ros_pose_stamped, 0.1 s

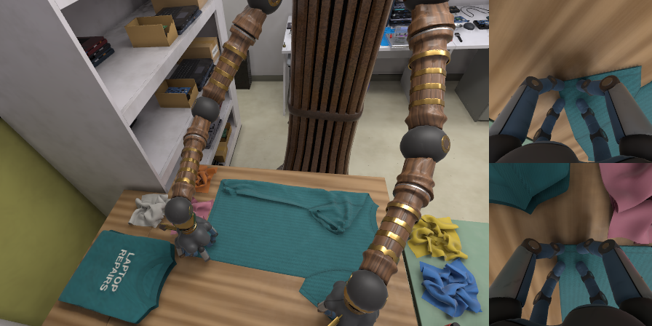R 760 -338 800, 0 0 -100, -78 62 0, 39, tips 0 -29 178, 30 0 179, 0 29 179, -29 0 179. L 829 180 801, 0 0 -100, 14 -99 0, 40, tips 0 29 179, 30 0 179, 0 -30 179, -30 0 179. Base. Camera 1037 39 1699, -60 -30 -74, -32 94 -11
right_pose: {position: {x: 0.7604, y: -0.3379, z: 0.7999}, orientation: {x: 0.433, y: -0.901, z: -0.001, w: 0.001}}
right_gripper: {position: 0.0388}
right_thumb: {thumb_x: 0.0000, thumb_y: -0.0292, thumb_z: 0.1784}
right_index: {index_x: 0.0297, index_y: 0.0001, index_z: 0.1787}
right_middle: {middle_x: -0.0003, middle_y: 0.0292, middle_z: 0.1789}
right_ring: {ring_x: -0.0294, ring_y: 0.0004, ring_z: 0.1790}
left_pose: {position: {x: 0.8290, y: 0.1796, z: 0.8006}, orientation: {x: -0.997, y: -0.072, z: -0.001, w: 0.002}}
left_gripper: {position: 0.0395}
left_thumb: {thumb_x: 0.0000, thumb_y: 0.0294, thumb_z: 0.1786}
left_index: {index_x: 0.0297, index_y: -0.0001, index_z: 0.1788}
left_middle: {middle_x: -0.0002, middle_y: -0.0298, middle_z: 0.1789}
left_ring: {ring_x: -0.0295, ring_y: 0.0002, ring_z: 0.1788}
base: {forward: 0.0000, left: 0.0000, turn_left: 0.000}

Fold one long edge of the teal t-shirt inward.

right_pose: {position: {x: 0.7602, y: -0.3381, z: 0.7968}, orientation: {x: 0.433, y: -0.901, z: 0.000, w: 0.001}}
right_gripper: {position: 0.0398}
right_thumb: {thumb_x: 0.0000, thumb_y: -0.0294, thumb_z: 0.1785}
right_index: {index_x: 0.0298, index_y: 0.0001, index_z: 0.1792}
right_middle: {middle_x: -0.0003, middle_y: 0.0300, middle_z: 0.1794}
right_ring: {ring_x: -0.0301, ring_y: 0.0003, ring_z: 0.1795}
left_pose: {position: {x: 0.8293, y: 0.1793, z: 0.8002}, orientation: {x: -0.997, y: -0.071, z: -0.001, w: 0.001}}
left_gripper: {position: 0.0399}
left_thumb: {thumb_x: 0.0000, thumb_y: 0.0297, thumb_z: 0.1793}
left_index: {index_x: 0.0301, index_y: -0.0001, index_z: 0.1789}
left_middle: {middle_x: -0.0002, middle_y: -0.0302, middle_z: 0.1793}
left_ring: {ring_x: -0.0294, ring_y: 0.0002, ring_z: 0.1791}
base: {forward: -0.0002, left: 0.0000, turn_left: 0.000}
